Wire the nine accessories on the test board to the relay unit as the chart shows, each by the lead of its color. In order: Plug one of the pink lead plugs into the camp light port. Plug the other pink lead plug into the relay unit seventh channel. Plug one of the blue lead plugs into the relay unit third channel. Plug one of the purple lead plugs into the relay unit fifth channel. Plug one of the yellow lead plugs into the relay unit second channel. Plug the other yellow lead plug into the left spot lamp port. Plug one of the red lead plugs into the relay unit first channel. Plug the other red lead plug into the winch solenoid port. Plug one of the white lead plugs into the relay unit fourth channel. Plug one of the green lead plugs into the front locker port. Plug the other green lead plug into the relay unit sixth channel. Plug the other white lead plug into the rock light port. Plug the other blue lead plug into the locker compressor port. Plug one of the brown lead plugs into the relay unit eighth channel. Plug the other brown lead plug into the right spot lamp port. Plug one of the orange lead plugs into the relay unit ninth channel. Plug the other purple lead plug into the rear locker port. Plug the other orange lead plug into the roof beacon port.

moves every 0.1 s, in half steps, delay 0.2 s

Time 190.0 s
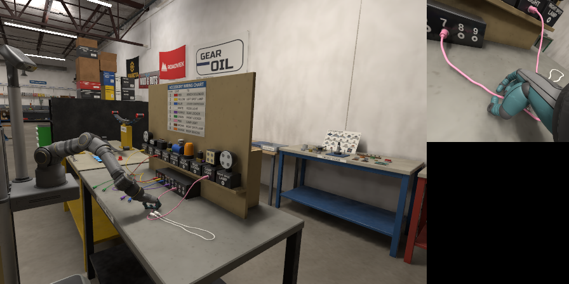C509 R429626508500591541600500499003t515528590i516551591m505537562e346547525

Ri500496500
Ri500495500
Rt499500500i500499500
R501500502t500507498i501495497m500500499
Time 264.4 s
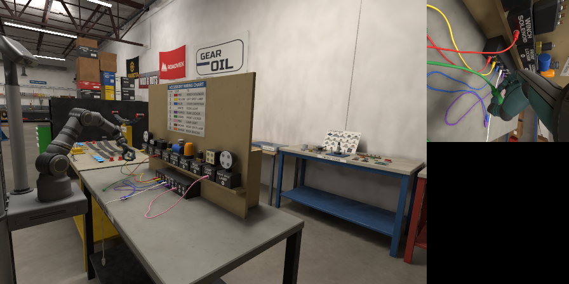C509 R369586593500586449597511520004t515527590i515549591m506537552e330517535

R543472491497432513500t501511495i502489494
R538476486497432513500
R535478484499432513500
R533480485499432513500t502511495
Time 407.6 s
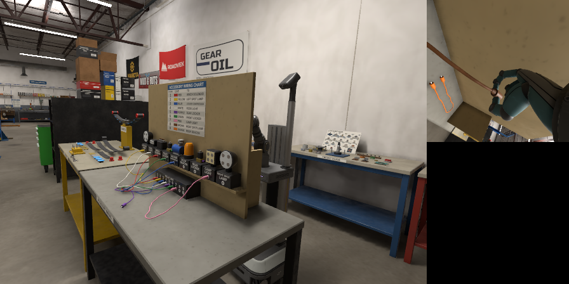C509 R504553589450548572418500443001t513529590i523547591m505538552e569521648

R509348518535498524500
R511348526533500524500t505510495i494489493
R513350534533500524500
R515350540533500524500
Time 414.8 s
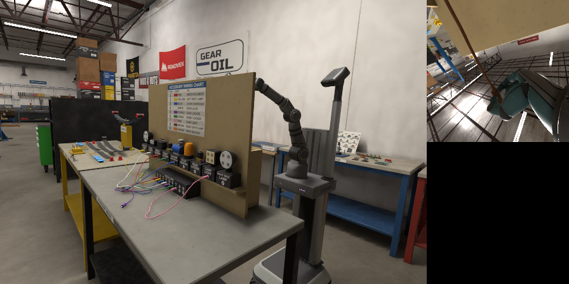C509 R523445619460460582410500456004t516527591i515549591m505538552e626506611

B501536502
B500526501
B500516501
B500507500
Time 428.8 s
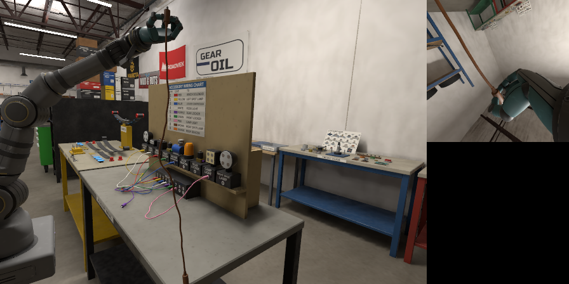C509 R471445394536460416592500539004t513527590i515549591m505538552e368506407

B523545500
Rt502505499 B518534500
B512523500
hold
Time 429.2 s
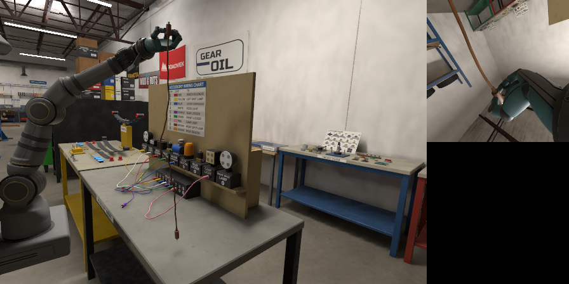C509 R467445417535459416592500539004t513527590i515549591m505538552e364506430

hold
hold
hold
hold
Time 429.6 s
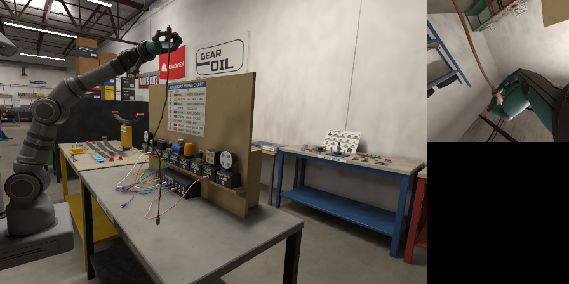C509 R467445420535460416592500539004t515526591i515549591m505538552e363506437

hold
hold
hold
hold
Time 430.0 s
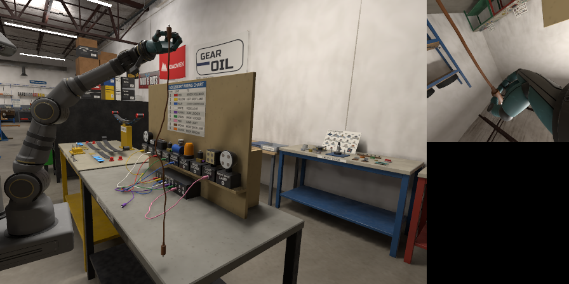C509 R467445420535460416592500539004t515526591i515549591m505538552e363506437

hold
hold
hold
hold
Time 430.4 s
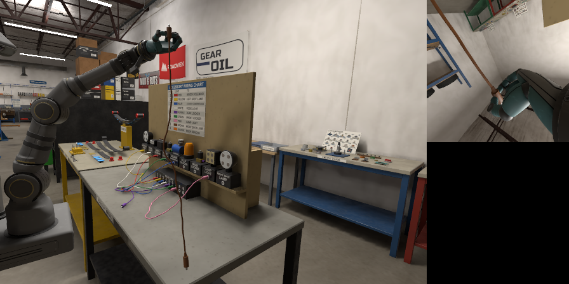C509 R467445420535460416592500539004t515526591i515549591m505538552e363506437

hold
hold
hold
hold
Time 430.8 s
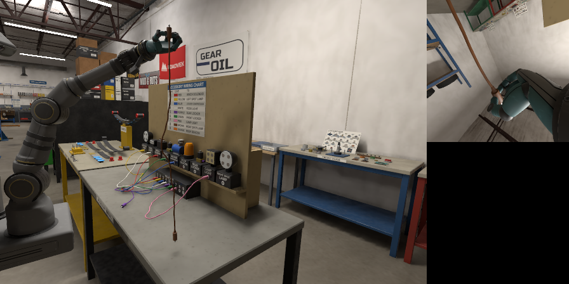C509 R467445420535460416592500539004t515526591i515549591m505538552e363506437

hold
hold
hold
hold
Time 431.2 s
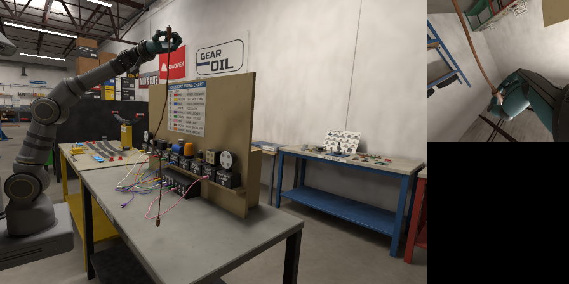C509 R467445420535460416592500539004t515526591i515549591m505538552e363506437

hold
hold
hold
hold
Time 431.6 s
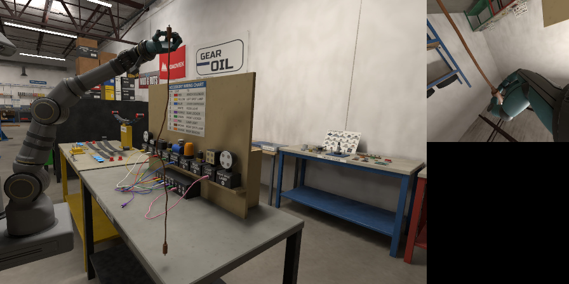C509 R467445420535460416592500539004t515526591i515549591m505538552e363506437

hold
Rt499506498
hold
hold
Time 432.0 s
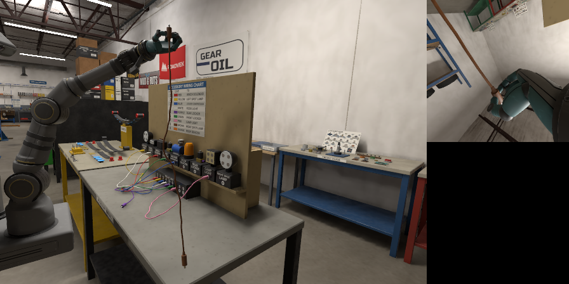C509 R467445420535460416592500539004t515526591i515549591m505538552e363506437

hold
hold
hold
hold
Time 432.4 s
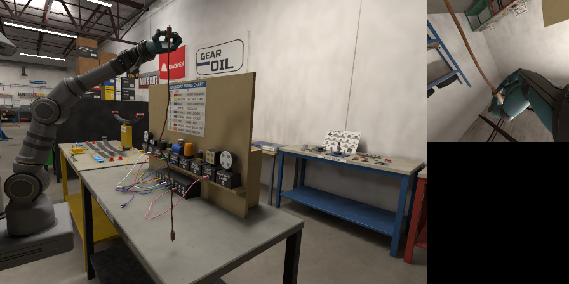C509 R467445420535460416592500539004t513526591i515549591m505538552e363506437

hold
hold
hold
hold
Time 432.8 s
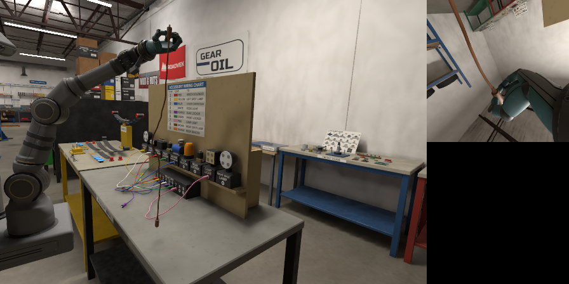C509 R467445420535460416592500539004t513526591i515549591m505538552e363506437

hold
hold
hold
hold
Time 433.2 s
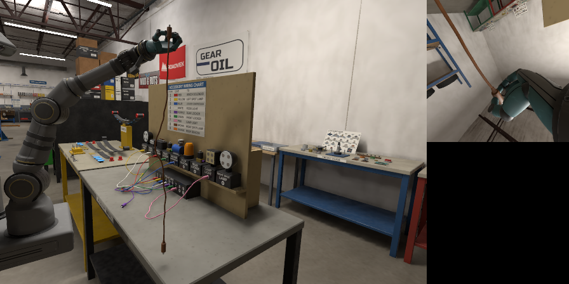C509 R467445420535460416592500539004t513526591i515549591m505538552e363506437

hold
hold
hold
Rt502506498
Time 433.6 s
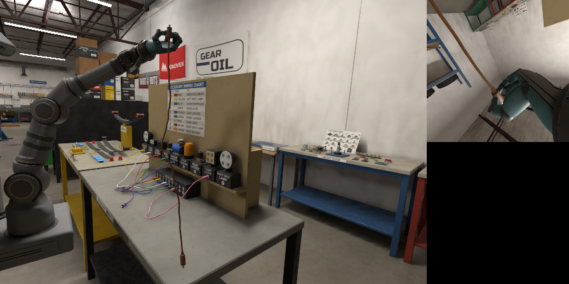C509 R467445420535460416592500539004t513526591i515549591m505538552e363506437

hold
hold
hold
hold
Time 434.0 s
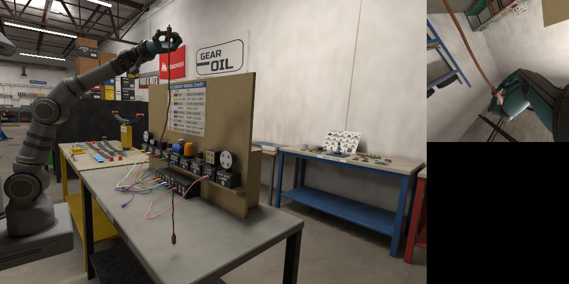C509 R467445420535460416592500539004t515526591i515549591m505538552e363506437

hold
hold
hold
hold
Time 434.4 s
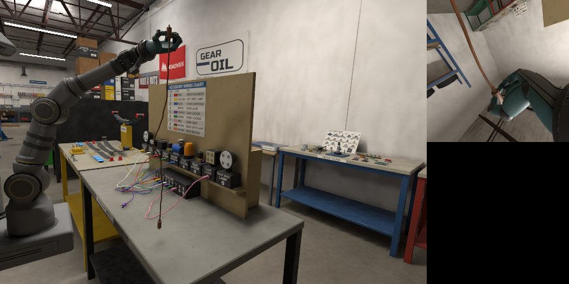C509 R467445420535460416592500539004t515526591i515549591m505538552e363506437

hold
hold
hold
hold
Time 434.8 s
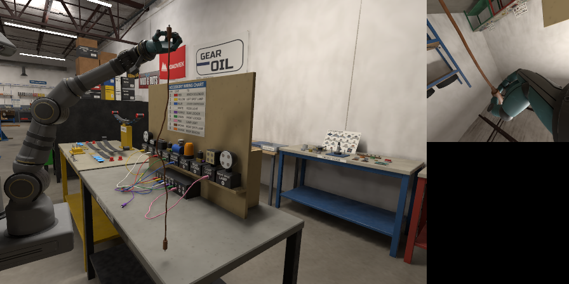C509 R467445420535460416592500539004t515526591i515549591m505538552e363506437

hold
hold
hold
hold
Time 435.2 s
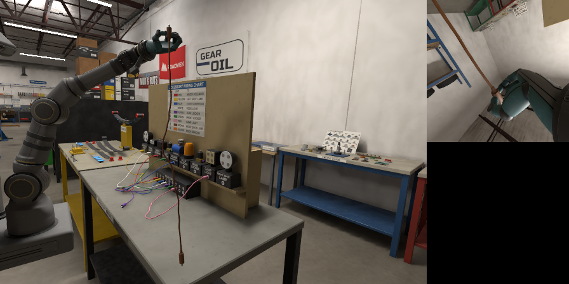C509 R467445420535460416592500539004t515526591i515549591m505538552e363506437

hold
hold
hold
hold
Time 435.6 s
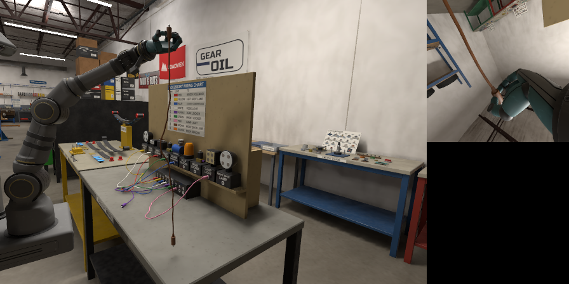C509 R467445420535460416592500539004t515526591i515549591m505538552e363506437

hold
hold
hold
hold
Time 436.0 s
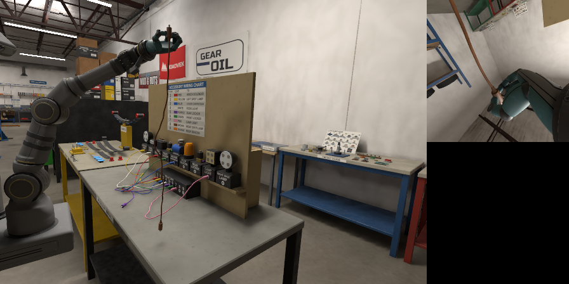C509 R467445420535460416592500539004t515526591i515549591m505538552e363506437

hold
hold
hold
hold
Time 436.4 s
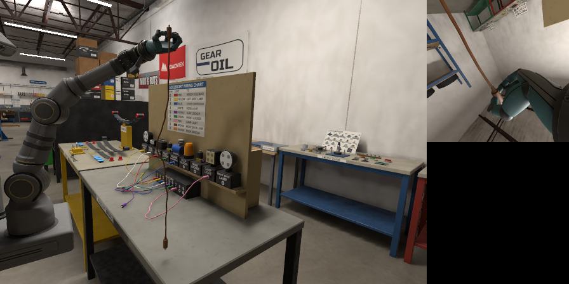C509 R467445420535460416592500539004t515526591i515549591m505538552e363506437

hold
hold
hold
hold
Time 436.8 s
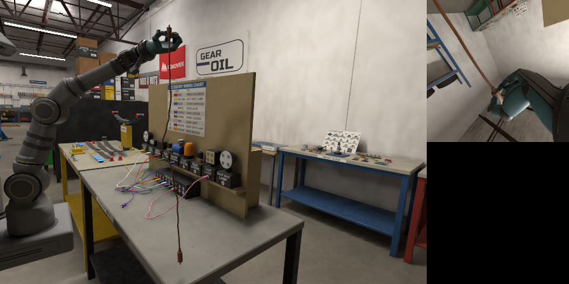C509 R467445420535460416592500539004t515526591i515549591m505538552e363506437

hold
hold
hold
hold
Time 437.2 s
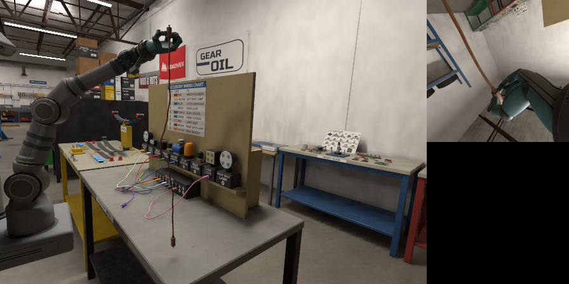C509 R467445420535460416592500539004t515526591i515549591m505538552e363506437

hold
hold
Rt500506497i501495498
hold
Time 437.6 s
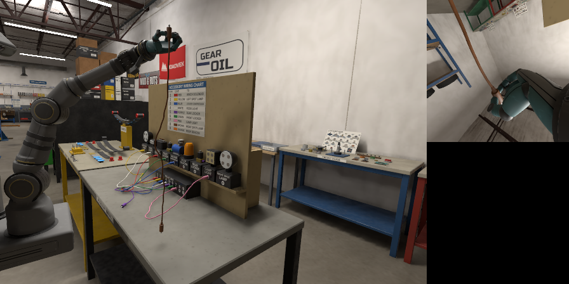C509 R467445420535460416592500539004t515526591i515549591m505538552e363506437

hold
hold
hold
hold
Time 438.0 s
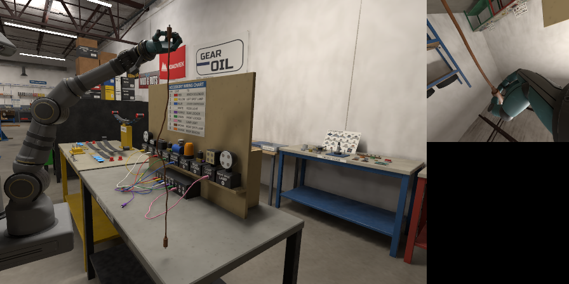C509 R467445420535460416592500539004t514527590i515549592m505538552e363506437

hold
hold
hold
hold
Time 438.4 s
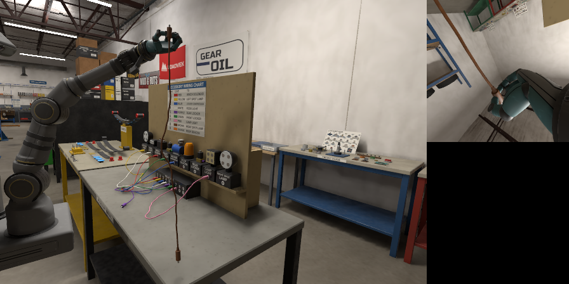C509 R467445420535460416592500539004t514527590i515549592m505538552e363506437

hold
hold
hold
hold
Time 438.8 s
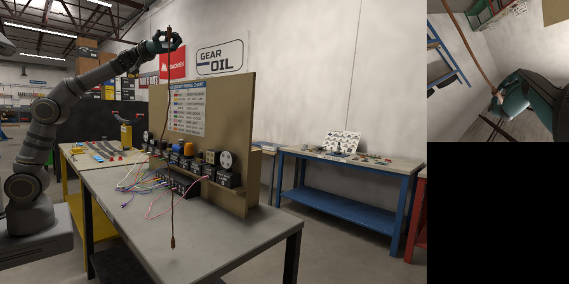C509 R467445420535460416592500539004t514527590i515549592m505538552e363506437

hold
hold
hold
hold
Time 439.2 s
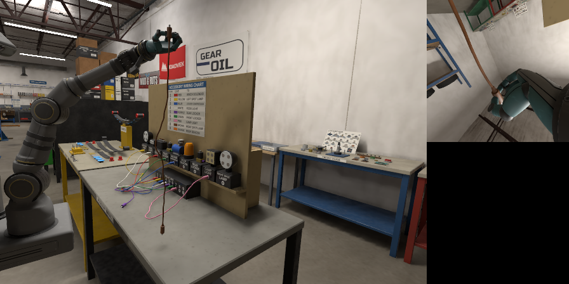C509 R467445420535460416592500539004t514527590i515549592m505538552e363506437

hold
hold
hold
hold
